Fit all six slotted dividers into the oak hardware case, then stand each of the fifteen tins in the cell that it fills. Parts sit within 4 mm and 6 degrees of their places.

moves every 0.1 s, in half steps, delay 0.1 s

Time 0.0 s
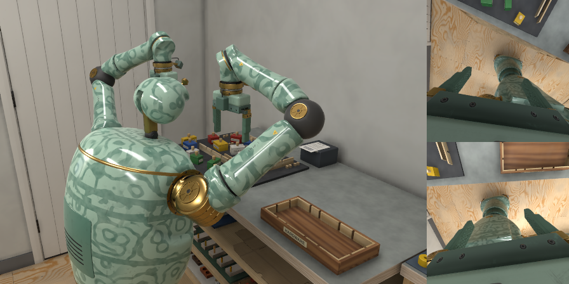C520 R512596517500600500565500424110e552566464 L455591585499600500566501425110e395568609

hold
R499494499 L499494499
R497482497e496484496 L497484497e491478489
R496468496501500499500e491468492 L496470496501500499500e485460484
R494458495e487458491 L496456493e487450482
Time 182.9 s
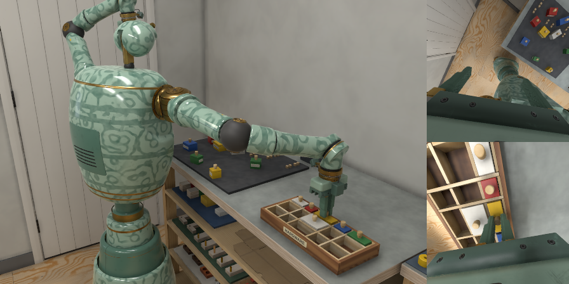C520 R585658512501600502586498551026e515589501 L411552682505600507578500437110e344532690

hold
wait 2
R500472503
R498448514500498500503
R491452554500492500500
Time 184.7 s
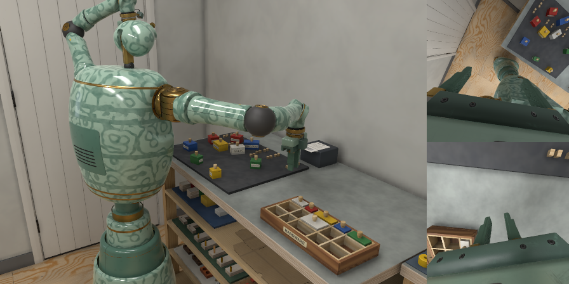C520 R570649586500600501561499580028e537584526 L411552682505600507578500437110e344532690

R469500619501482499500e540488586
R469500619500480500500e534488592
R470496620501480501500e529492601
R467500617501482501500
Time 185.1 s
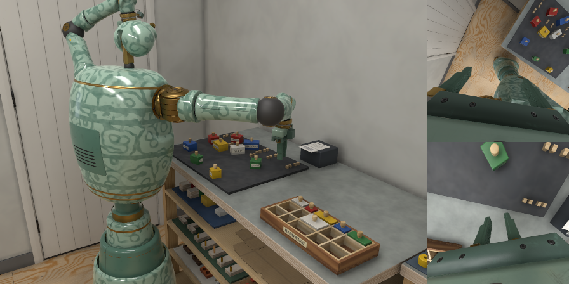C520 R563649616500600500547500588028e545582547 L411552682505600507578500437110e344532690

R467500617501482499500
R465500617501482499500
R465498617500482500500
R465498617500482500500
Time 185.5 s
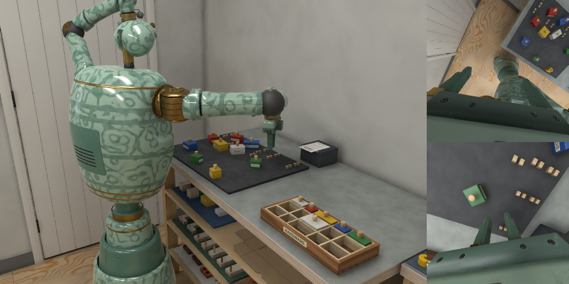C520 R555649642500600500534500594028e546582572 L411552682505600508578500437110e344532690

R466500616503482500500
R465500614503482500500
R463500613501482499500
R467500603501484499500
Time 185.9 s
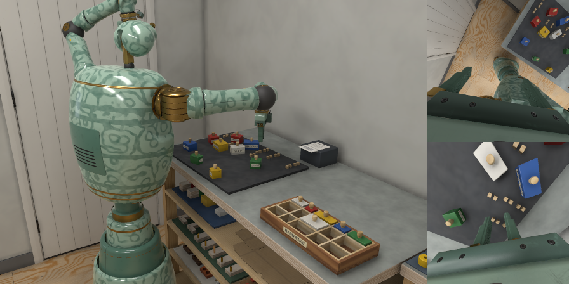C520 R549648664499600500522500597028e539584597 L411552682505600508578500437110e344532690

R472504586500486500500e448508588
R481508562501490499500
R489510539501494499500
R495506517
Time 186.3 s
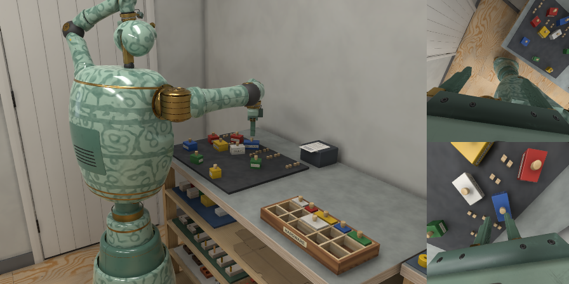C520 R543650682500600499513501599028e529586612 L411552682505600507578500437110e344532690

R499502504
hold
hold
R501508499
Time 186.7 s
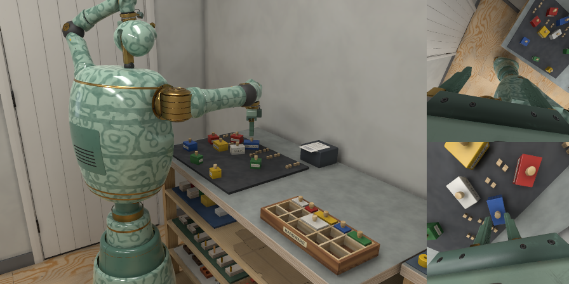C520 R543651683500600500512500599028e529587613 L411552682505600507578500437110e344532690

R501518499503502500500
R501526499
R500530497
R500524497
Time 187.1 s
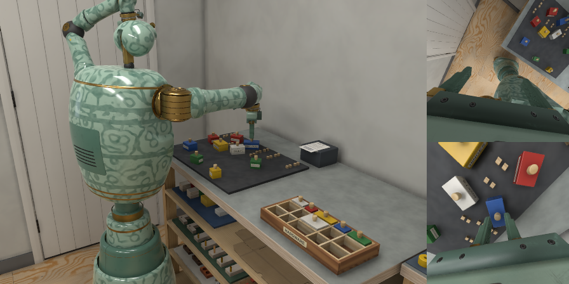C520 R543655683500600501513499599028e529590613 L411552682505600507578500437110e344532690

R500512500
hold
hold
R499500499500500500471
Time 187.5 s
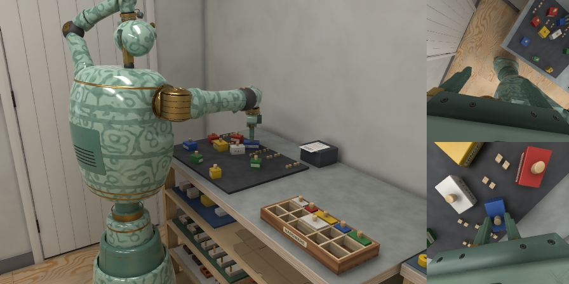C520 R543658683500600501513499599028e529591613 L411552682505600507578500437110e344532690

hold
hold
hold
R501496499
R501486499
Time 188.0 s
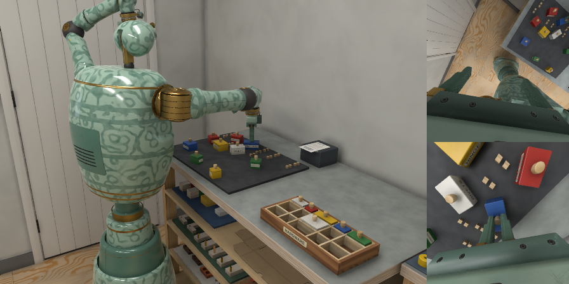C520 R543658683500600501513499599013e529591613 L411552682505600507578500437110e344532690

R500470500
R497448500
R499432499
R500436500
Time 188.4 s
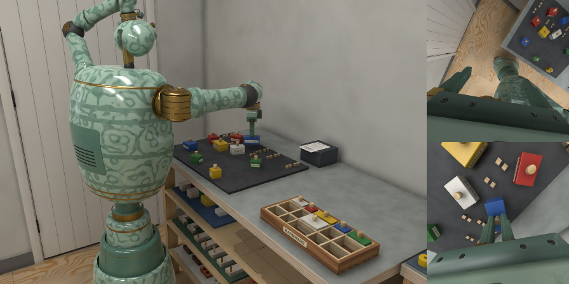C520 R543646683500600501513499599013e530585611 L411552682505600507578500437110e344532690

R500454500
R500474500
hold
hold
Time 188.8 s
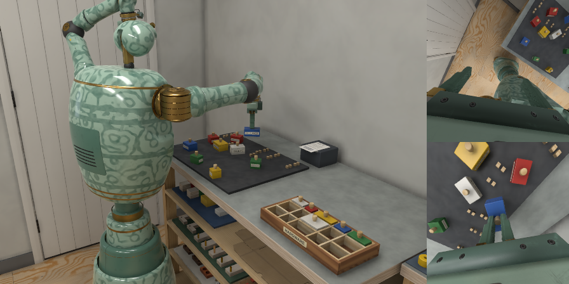C520 R543641683500600501513499599013e530582612 L411552682505600507578500437110e344532690

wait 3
B494497500
B484492500
B473487500
B464482501
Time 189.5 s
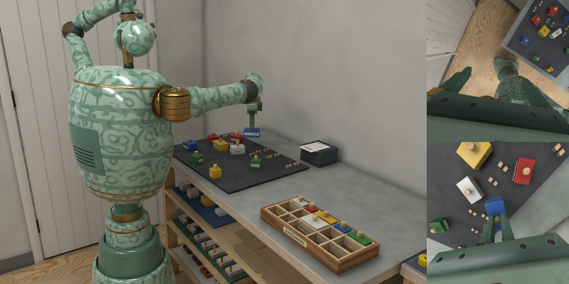C520 R542642678500600500513500599013e528582604 L410553678505600507578500437110e342532683

B457479501
B452477500
B450475500
B451475501
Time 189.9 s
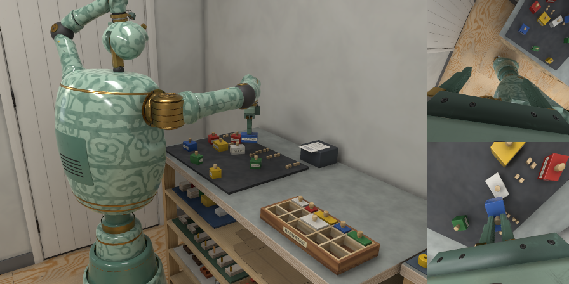C520 R537641657500600501513499599013e523582582 L404553656505600507578500438110e337532661

B454477501
B459481500
B467484500
B478489500
